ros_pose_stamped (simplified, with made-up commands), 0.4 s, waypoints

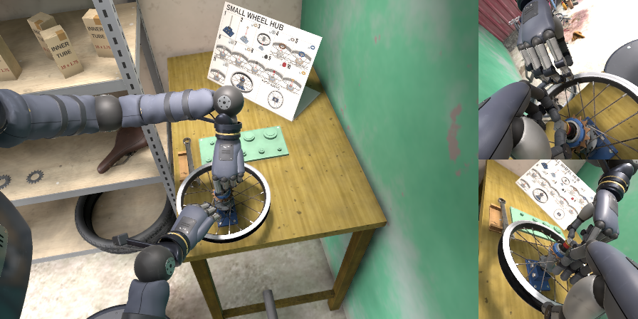R 404 164 115, 18 29 -94, 50 79 34, 40, tips 15 20 124, 21 75 125, 4 74 126, -12 75 122, -27 77 109. L 478 260 130, -5 2 -100, 22 98 1, 4, tips 18 -33 106, 19 -59 108, 6 -45 63, -10 -43 56, -22 -42 51. Base. Camera 475 -289 897, 6 63 -77, 98 -17 -6
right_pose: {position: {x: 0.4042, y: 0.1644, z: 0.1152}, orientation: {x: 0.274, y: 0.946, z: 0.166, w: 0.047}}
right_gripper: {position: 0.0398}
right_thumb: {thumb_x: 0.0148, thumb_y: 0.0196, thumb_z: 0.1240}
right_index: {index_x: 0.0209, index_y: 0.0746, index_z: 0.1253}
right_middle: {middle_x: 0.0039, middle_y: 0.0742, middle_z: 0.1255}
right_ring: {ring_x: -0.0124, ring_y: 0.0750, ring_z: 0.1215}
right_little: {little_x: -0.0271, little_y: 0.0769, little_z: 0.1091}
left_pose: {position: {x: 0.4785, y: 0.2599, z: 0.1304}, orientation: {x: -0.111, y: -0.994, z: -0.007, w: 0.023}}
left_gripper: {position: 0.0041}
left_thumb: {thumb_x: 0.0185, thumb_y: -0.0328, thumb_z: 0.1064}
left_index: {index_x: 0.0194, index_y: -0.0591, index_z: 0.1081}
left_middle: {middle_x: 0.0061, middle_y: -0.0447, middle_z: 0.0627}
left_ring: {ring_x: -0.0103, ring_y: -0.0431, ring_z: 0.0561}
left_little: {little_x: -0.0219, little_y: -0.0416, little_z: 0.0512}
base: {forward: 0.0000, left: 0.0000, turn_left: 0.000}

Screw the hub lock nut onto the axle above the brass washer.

right_pose: {position: {x: 0.4040, y: 0.1647, z: 0.1152}, orientation: {x: 0.273, y: 0.946, z: 0.166, w: 0.047}}
right_gripper: {position: 0.0403}
right_thumb: {thumb_x: 0.0149, thumb_y: 0.0187, thumb_z: 0.1243}
right_index: {index_x: 0.0209, index_y: 0.0748, index_z: 0.1252}
right_middle: {middle_x: 0.0040, middle_y: 0.0740, middle_z: 0.1252}
right_ring: {ring_x: -0.0123, ring_y: 0.0744, ring_z: 0.1215}
right_little: {little_x: -0.0271, little_y: 0.0771, little_z: 0.1090}
left_pose: {position: {x: 0.4775, y: 0.2598, z: 0.1292}, orientation: {x: -0.175, y: -0.984, z: -0.008, w: 0.023}}
left_gripper: {position: 0.0000}
left_thumb: {thumb_x: 0.0182, thumb_y: -0.0452, thumb_z: 0.0994}
left_index: {index_x: 0.0213, index_y: -0.0452, index_z: 0.0997}
left_middle: {middle_x: 0.0062, middle_y: -0.0448, middle_z: 0.0627}
left_ring: {ring_x: -0.0106, ring_y: -0.0426, ring_z: 0.0556}
left_little: {little_x: -0.0215, little_y: -0.0416, little_z: 0.0512}
